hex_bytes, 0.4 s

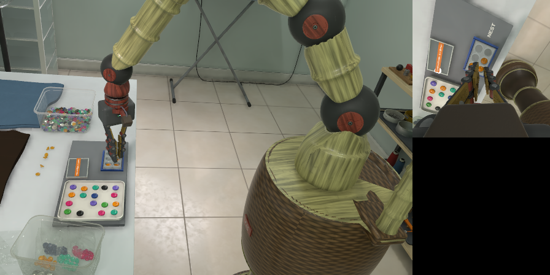R -172 725 904, 0 100 0, 84 0 54, 11. Base. Camera 1527, 8 57 82, 99 -14 0

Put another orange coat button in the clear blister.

34E5DF7E87F980E633EAA800800800
